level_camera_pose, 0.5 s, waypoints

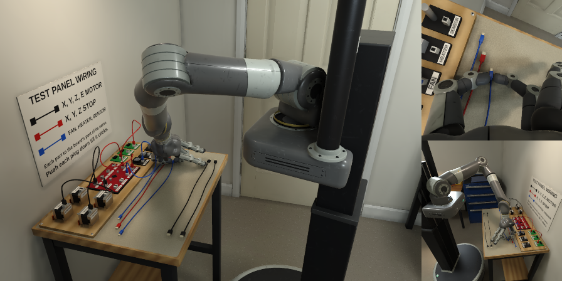R -160 687 1167, 10 85 51, 99 -11 0, 5, tips 0 -15 158, 30 122 159, 0 13 160, -30 124 157. Base. Camera 694, 0 45 89, 100 1 0
R460672542510585551599489500005t500500500i500500500m500500500r500500500 B500500500

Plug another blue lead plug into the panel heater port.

R460672541510585551599489500000t500502500i500503497m500496500r500501499
